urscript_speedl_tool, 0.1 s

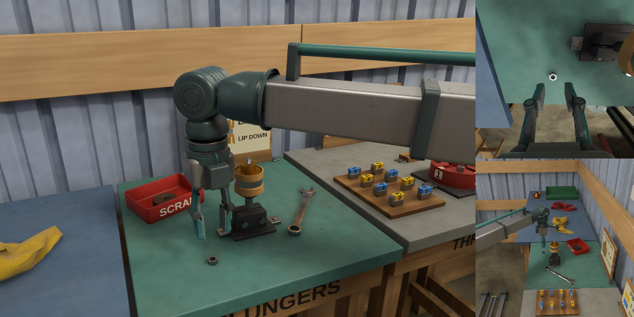R -50 336 521, 0 100 0, 90 0 43, 34. Camera 401, -1 38 92, 100 2 0

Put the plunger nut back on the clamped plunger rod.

speedl(in_tool([-0.003, 0.000, 0.031, 0.00, 0.00, 0.00]), a=5)
rq_move(164)
